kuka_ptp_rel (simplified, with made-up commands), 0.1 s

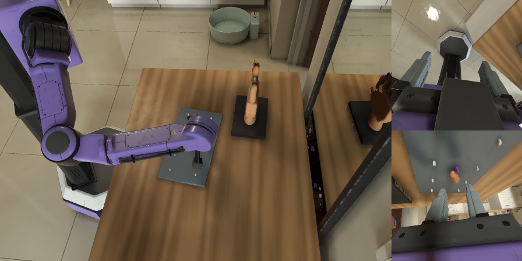R joints 147 118 38 91 69 116 50, 369 -495 902, 13 63 -76, -98 20 0, 36. L joints 152 14 58 90 1 -104 88, 423 26 1209, 0 0 -100, 0 -100 0, 94. Torso joints 755. Base. Camera 179 -1066 1716, 19 56 -81, 91 -40 -6

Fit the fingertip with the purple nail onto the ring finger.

R: PTP_REL {A1 0.34, A2 0.30, A3 -0.87, A4 -0.31, A5 0.03, A6 -0.75, A7 -0.03}
